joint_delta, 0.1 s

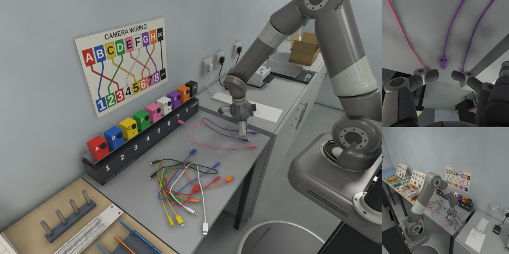R joints -3 28 0 122 -30 50 58, 453 -32 897, -19 -20 -96, 58 -82 5, 26, tips 0 -26 157, 30 125 157, 0 23 160, -30 125 156. Torso joints 773. Base. Camera 1 725 1558, 59 -54 -60, -67 -75 1

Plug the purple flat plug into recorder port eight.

R497517498499503484512501t500500500i500500500m500500500r500501500 B500500500
